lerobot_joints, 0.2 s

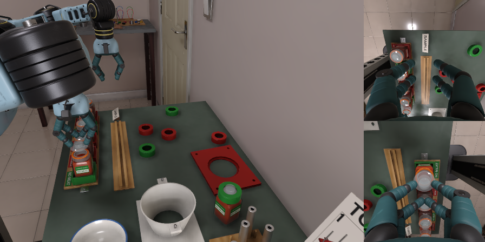R joints 112 25 -104 132 102 -74 -77, 280 -33 127, 0 0 -100, -100 1 0, 26, tips 19 -21 131, 19 21 131, -19 7 127, -19 -7 127. L joints 88 73 -73 126 -82 102 54, 374 270 188, 0 0 -100, 100 0 0, 34, tips 19 25 131, 19 -25 131, -19 -25 131, -19 25 131. Torso joints 648. Base. Camera 396 -683 538, 22 83 -51, 97 -25 2
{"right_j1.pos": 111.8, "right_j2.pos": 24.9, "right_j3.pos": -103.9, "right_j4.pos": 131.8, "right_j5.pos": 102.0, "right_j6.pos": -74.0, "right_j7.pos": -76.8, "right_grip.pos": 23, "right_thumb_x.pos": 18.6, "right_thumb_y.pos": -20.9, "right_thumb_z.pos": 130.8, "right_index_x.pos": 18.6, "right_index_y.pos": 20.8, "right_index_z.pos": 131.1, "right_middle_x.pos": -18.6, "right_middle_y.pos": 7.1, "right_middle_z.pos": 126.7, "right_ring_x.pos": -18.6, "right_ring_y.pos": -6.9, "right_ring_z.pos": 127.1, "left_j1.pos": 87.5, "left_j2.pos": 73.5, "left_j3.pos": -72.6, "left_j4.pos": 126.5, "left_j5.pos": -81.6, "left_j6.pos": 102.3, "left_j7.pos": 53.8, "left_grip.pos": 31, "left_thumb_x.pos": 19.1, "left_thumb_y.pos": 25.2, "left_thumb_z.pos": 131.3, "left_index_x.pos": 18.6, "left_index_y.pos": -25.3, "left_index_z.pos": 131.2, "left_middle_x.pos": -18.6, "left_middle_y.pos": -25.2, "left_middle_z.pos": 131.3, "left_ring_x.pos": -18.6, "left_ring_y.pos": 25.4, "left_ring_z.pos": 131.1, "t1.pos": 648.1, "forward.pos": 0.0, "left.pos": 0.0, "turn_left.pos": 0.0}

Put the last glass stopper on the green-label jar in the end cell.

{"right_j1.pos": 111.1, "right_j2.pos": 24.7, "right_j3.pos": -104.8, "right_j4.pos": 131.9, "right_j5.pos": 100.6, "right_j6.pos": -73.3, "right_j7.pos": -76.5, "right_grip.pos": 10, "right_thumb_x.pos": 18.6, "right_thumb_y.pos": -11.4, "right_thumb_z.pos": 128.1, "right_index_x.pos": 18.6, "right_index_y.pos": 4.0, "right_index_z.pos": 125.2, "right_middle_x.pos": -18.6, "right_middle_y.pos": 5.6, "right_middle_z.pos": 126.2, "right_ring_x.pos": -18.6, "right_ring_y.pos": -5.9, "right_ring_z.pos": 126.1, "left_j1.pos": 87.5, "left_j2.pos": 73.5, "left_j3.pos": -72.7, "left_j4.pos": 126.4, "left_j5.pos": -81.6, "left_j6.pos": 102.3, "left_j7.pos": 53.8, "left_grip.pos": 31, "left_thumb_x.pos": 19.1, "left_thumb_y.pos": 25.1, "left_thumb_z.pos": 131.2, "left_index_x.pos": 18.6, "left_index_y.pos": -25.3, "left_index_z.pos": 131.2, "left_middle_x.pos": -18.6, "left_middle_y.pos": -25.0, "left_middle_z.pos": 131.4, "left_ring_x.pos": -18.6, "left_ring_y.pos": 25.2, "left_ring_z.pos": 131.2, "t1.pos": 648.1, "forward.pos": 0.0, "left.pos": 0.1, "turn_left.pos": 0.0}
